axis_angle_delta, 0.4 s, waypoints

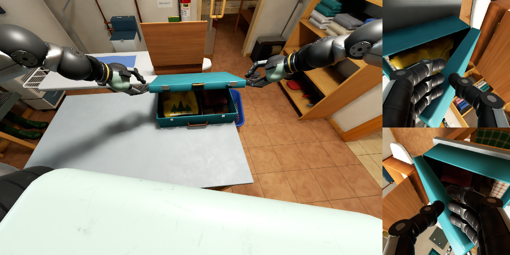R 629 -174 215, 41 57 -72, -79 -18 -59, 4, tips 0 -12 145, 23 10 147, 0 10 147, -23 10 146. L 526 274 215, 60 -34 -72, 79 17 58, 5, tips 0 12 145, 23 -9 146, 0 -10 146, -23 -11 147. Base. Head 8 58. Camera 122 10 574, 52 7 -85, 14 -99 0

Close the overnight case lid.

right position: -1.5 -0.2 -3.0; rotation: 0.21 0.83 0.52 0.2; gripper: 0.3; thumb: 0.0 0.1 0.0; index: 0.0 0.0 0.0; middle: 0.0 0.0 0.0; ring: 0.0 0.2 0.2
left position: -1.4 -0.7 -3.0; rotation: -0.94 0.31 -0.14 0.3; thumb: 0.0 0.0 -0.1; index: 0.0 -0.1 0.0; middle: 0.0 -0.1 0.0; ring: 0.0 0.0 0.0
base: 0.0 -0.1 0.0
